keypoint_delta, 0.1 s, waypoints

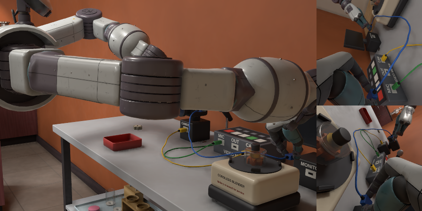R 384 341 1069, 38 88 28, -54 -3 84, 7, tips 21 38 153, 24 76 155, 9 56 78. L 157 276 1423, 50 77 41, -68 6 73, 7, tips 22 -39 153, 24 -77 154, 9 -56 78. Base. Camera 462, 0 19 98, 100 0 0

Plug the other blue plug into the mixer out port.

R502506498496500506504500494t501509498i501490497m500499501 L500500500505499495495500505t501494499i501507498m500500500
